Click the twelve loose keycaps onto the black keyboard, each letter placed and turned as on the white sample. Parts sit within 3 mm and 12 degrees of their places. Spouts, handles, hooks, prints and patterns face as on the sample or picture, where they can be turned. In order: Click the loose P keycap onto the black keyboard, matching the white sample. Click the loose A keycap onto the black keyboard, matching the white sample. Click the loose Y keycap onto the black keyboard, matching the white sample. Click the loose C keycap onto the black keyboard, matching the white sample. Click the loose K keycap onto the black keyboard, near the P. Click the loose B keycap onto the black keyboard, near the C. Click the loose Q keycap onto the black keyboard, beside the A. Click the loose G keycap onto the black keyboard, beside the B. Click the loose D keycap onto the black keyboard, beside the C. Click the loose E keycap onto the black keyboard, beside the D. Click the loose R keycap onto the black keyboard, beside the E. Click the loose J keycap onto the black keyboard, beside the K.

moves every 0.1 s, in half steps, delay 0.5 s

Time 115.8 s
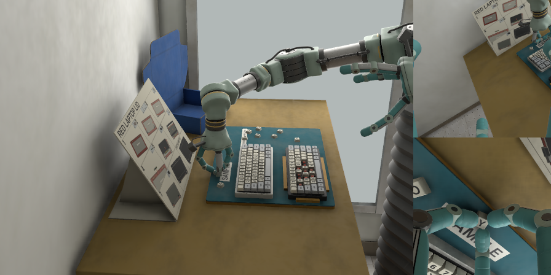C526 R503701598500600500484500599014t500486633i513508633m487508634e563630634 L576604507411537528529495596142t500582647i571459647m429459647e660599430

R574446495494508530500i495497496e537500594
R596454495492512532500
R616464491492514532500i494497496m507497496
R630474489490516526500t500505497i493496495m508496495
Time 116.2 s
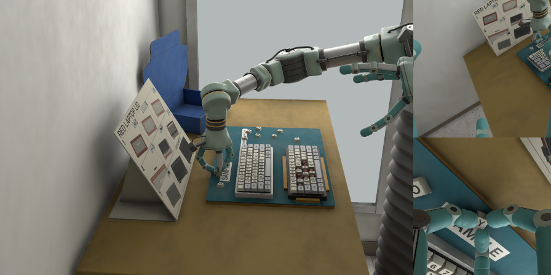C526 R503700598499600500484500599014t500486632i513507633m487508633e563630636 L576604507412537528529495596142t500582647i571459647m429459647e660599430

R638484487490516514500
R642492487492518500500
R642498487496518484500
R634504487500518472500
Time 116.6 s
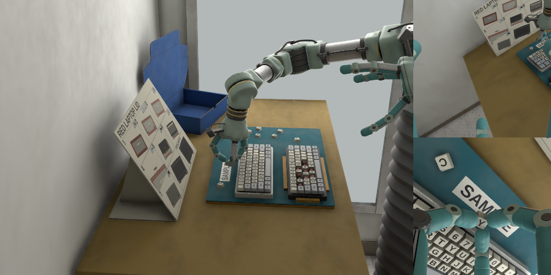C526 R514692597481598498489500599014t500486633i513507633m487508633e569629652 L576604507411537529529495596142t500582647i571459647m429459647e660599430

R622510489502516462500
R600516491504514460500
R572518493506510464500
R546516496506506472500t500503498i495497496m506497496
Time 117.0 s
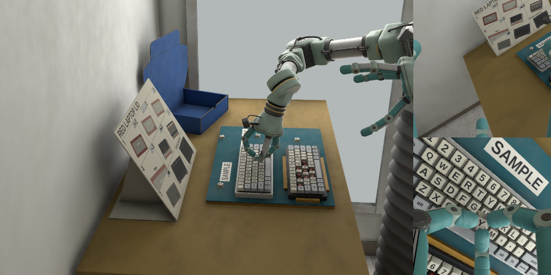C526 R533688595470595496497504600014t500486633i513507633m487508633e576629664 L576604507411537528529495596142t500582647i571459647m429459647e660599430

hold
R510502500
hold
hold
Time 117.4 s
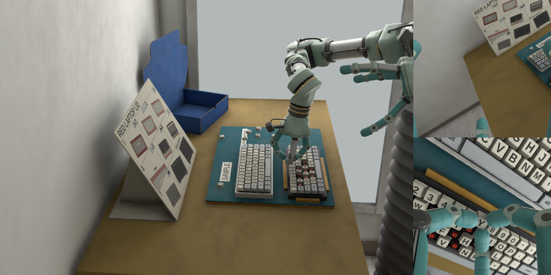C526 R558690593487599498509503600014t500486633i513507633m487508633e576631663 L576604507412537528529495596142t500582647i571459647m429459647e660599430

hold
R502502500
R502508500
R504510500
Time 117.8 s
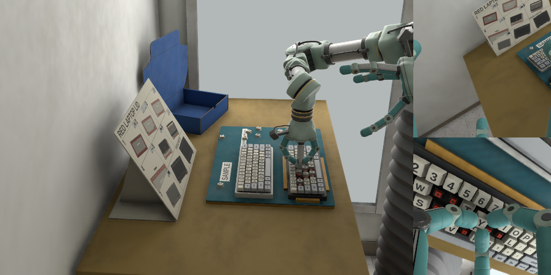C526 R563693592499600500512500599014t500486633i513507633m487508633e575633661 L576604507412537528529495596142t500582647i571459647m429459647e660599430

R502508500
R502504500
hold
hold
hold
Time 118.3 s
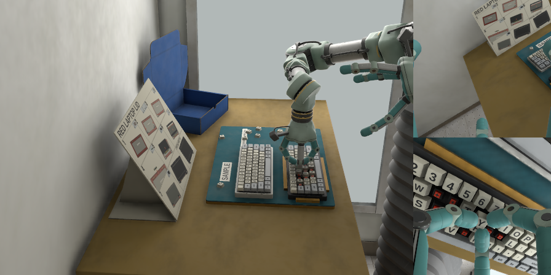C526 R564694592500600500512500599014t500486633i513507633m487508633e575633661 L576604507411537528529495596142t500582647i571459647m429459647e660599430

Ri496498497m505498497
Rt500501499i499499499m502499499
Rt500499500i501500500m499500500
Rt500497500i502501500m498501500
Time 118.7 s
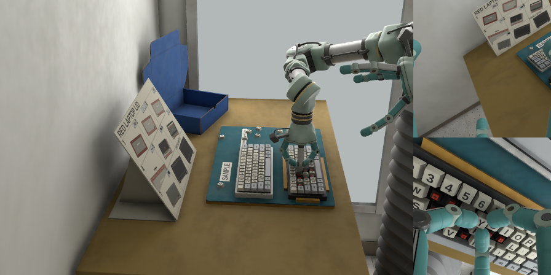C526 R564695592500600500512500599014t500486633i513507633m487508633e576634661 L576604507411537528529495596142t500582647i571459647m429459647e660599430

hold
hold
hold
hold
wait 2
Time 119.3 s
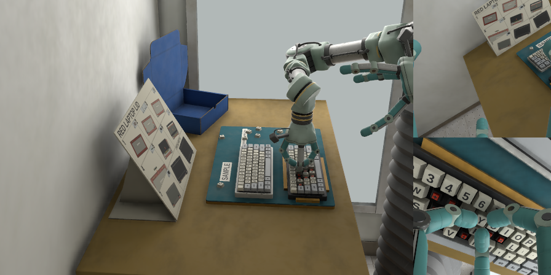C526 R564695592500600500512500599014t500485632i513507633m486508633e576634661 L576604507411537528529495596142t500582647i571459647m429459647e660599430

hold
Rt500501500i499500500m501499500
R502494498t500505500i495498500m505497500
R500490496498500500500
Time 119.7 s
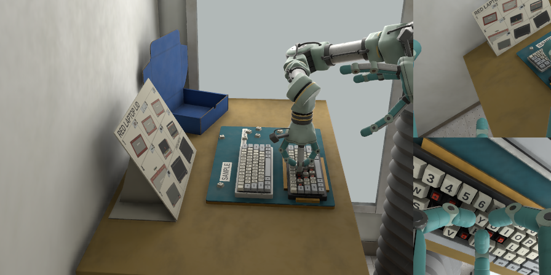C526 R564695592500600500512500599019t500483633i515508633m485509633e576634661 L576604507411537528529495596142t500582647i571459647m429459647e660599430

Rt500505500i495497500m505497500
R502496498t500504500i495497500m505497500
R502502500t500504500i496497500m505497500
R502504500500498500500t500505500i495497500m505497500
R502502500500490500500t500505500m504498499
R502504500500484500500t500501499i498499498m503499498
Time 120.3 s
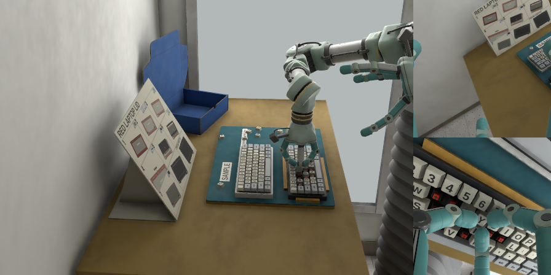C526 R564695592500600500512500599013t500486633i513507633m487507633e575634661 L576604507411537528529495596142t500582647i571459647m429459647e660599430

R502522500500486500500t500503498i495497497m505497497
R502538502
R504540502
Rt500504498i493496496m508496496
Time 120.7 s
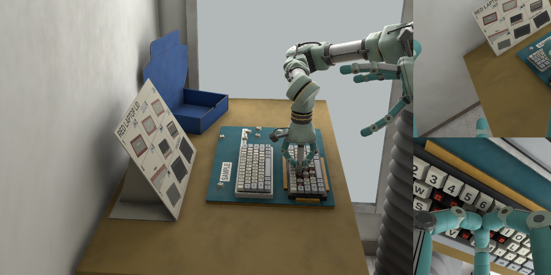C526 R563694592500600499512501599001t500491633i507504633m493504634e576634661 L576604507411537528529495596142t500582647i571459647m429459647e660599430

Rt500505497i491495495m510495495
Rt500505498
hold
R502528500
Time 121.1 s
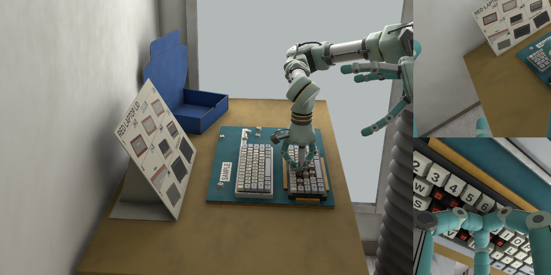C526 R563695591499600499504501600000t500493632i507504632m493503632e576634661 L576604507411537529529495596142t500582647i571459647m429459647e660599430

R502498500t500500501i496498498m505498498
R500468500500500500500t500492502i504503501m496503501
R492458498498508506500t500486503i510506501m490507501
R480456496494522516500t500487503i511506501m489507501
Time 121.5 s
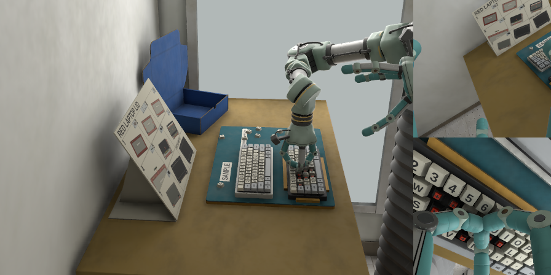C526 R563696592499600499504501600000t500494630i507504631m493503630e576634661 L576604507411537529529495596142t500582647i571459647m429459647e660600430

R458470490488544526500t500492500
R430478485484564534500m496502501
R402486477478584532500
R382490471472596526500
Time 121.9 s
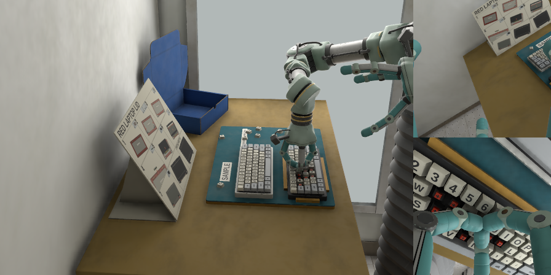C526 R563695591500600500504500600001t500492631i507504631m493504631e575634660 L576605507412537528529495596142t500582647i571459647m429459647e660600430

R372496469470602514500e484528458
R370498469470604502500e472512442
R370502467476606488500e457494422
R370506467480604476500e451488400
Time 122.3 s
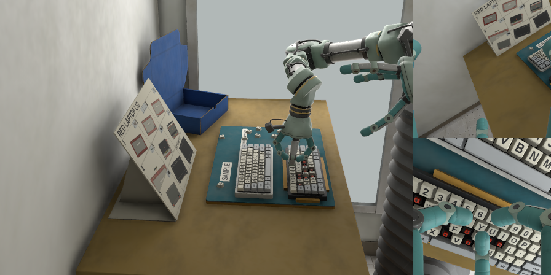C526 R556689590486599496525508597025t500479633i518510632m482510632e575632661 L576604507411537528529495596142t500582647i571459647m429459647e660599430

R386514471488592468500e449480388
R402518475494576466500
R424524481500560468500
R444528486502546472500
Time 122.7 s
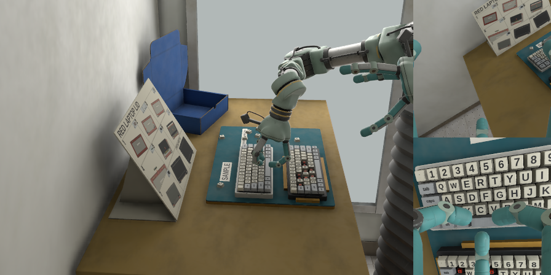C526 R534688585472596493572526564026t500479632i518510632m482510633e573636655 L576605507412537528529495596142t500582647i571459647m429459647e660599430

R466532492504532480500
R484532496
R496528500502506496500
hold
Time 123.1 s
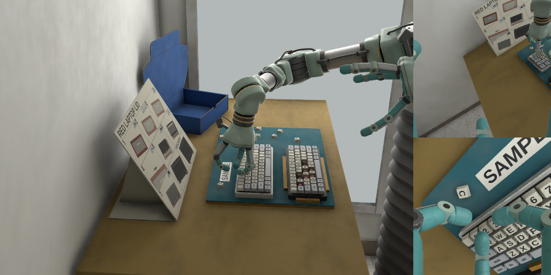C526 R515691581483599496597517517026t500479632i518510632m482510633e565633638 L576604507411537528529495596142t500582647i571459647m429459647e660599430

hold
hold
hold
R502506502500502500500t500505500i496498500m504498500
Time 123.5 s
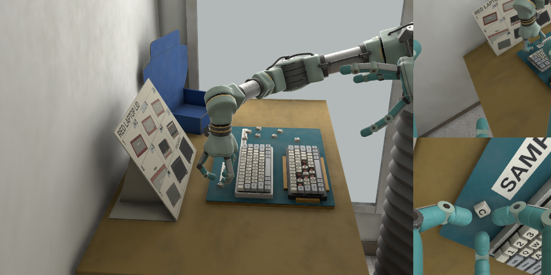C526 R505697578500600499599500490026t500479632i518510632m482510633e561633622 L576604507412537528529495596142t500582647i571459647m429459647e660599430

R502512504500504500500
Rt500505500i496498500m504497500
R502502502500502502500t500504500i496498500m504497500
Ri496498500m504497500
